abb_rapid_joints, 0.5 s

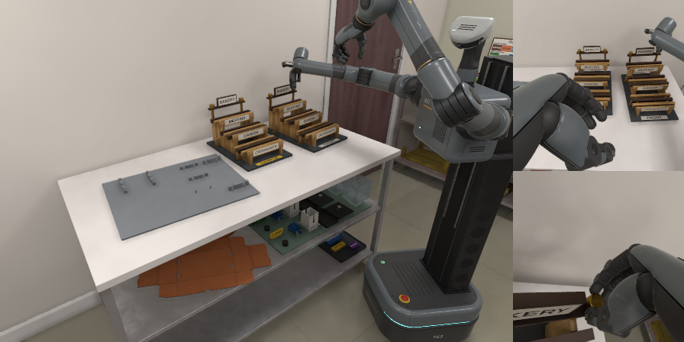R joints 47 81 -34 54 45 -87 74, 513 -770 218, 0 -3 -100, -5 -100 3, 15, tips 17 33 123, 25 65 124, 6 64 124, -13 41 63. L joints 100 56 -37 92 119 -89 47, 466 -3 522, -40 -34 -85, -76 64 10, 29, tips 17 -24 123, 26 -70 125, 6 -70 124, -15 -70 121. Torso joints 578. Base. Camera 886 1124 728, -7 -87 -48, -100 9 -3
T_ROB_R: MoveAbsJ [47.5,80.9,-33.8,54.2,45.4,-87.2,73.7], vmax, fine, tool0;
T_ROB_R: g_MoveTo 15.1;
T_ROB_R: Set_thumb [16.9,32.8,123.0];
T_ROB_R: Set_index [25.2,65.1,123.8];
T_ROB_R: Set_middle [5.6,63.7,124.0];
T_ROB_R: Set_ring [-13.2,40.6,62.7];
T_ROB_L: MoveAbsJ [100.1,55.6,-37.0,91.7,119.4,-89.4,47.1], vmax, fine, tool0;
T_ROB_L: g_MoveTo 29.3;
T_ROB_L: Set_thumb [16.8,-23.8,123.3];
T_ROB_L: Set_index [25.6,-69.7,124.8];
T_ROB_L: Set_middle [5.6,-69.7,124.3];
T_ROB_L: Set_ring [-14.7,-70.3,120.9];
Set_torso [577.6];
Set_base [0.0,0.0,0.0];

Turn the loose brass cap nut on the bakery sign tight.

T_ROB_R: MoveAbsJ [36.7,88.3,-28.8,63.4,55.0,-76.8,62.0], vmax, fine, tool0;
T_ROB_R: g_MoveTo 21.0;
T_ROB_R: Set_thumb [16.8,29.6,123.3];
T_ROB_R: Set_index [25.3,68.2,124.1];
T_ROB_R: Set_middle [5.6,67.6,124.4];
T_ROB_R: Set_ring [-13.2,40.6,64.6];
T_ROB_L: MoveAbsJ [100.2,55.5,-37.1,91.5,119.4,-89.5,47.0], vmax, fine, tool0;
T_ROB_L: g_MoveTo 29.1;
T_ROB_L: Set_thumb [16.8,-23.6,123.3];
T_ROB_L: Set_index [25.2,-69.0,124.8];
T_ROB_L: Set_ring [-14.3,-70.7,120.9];
Set_base [0.0,0.0,-0.1];
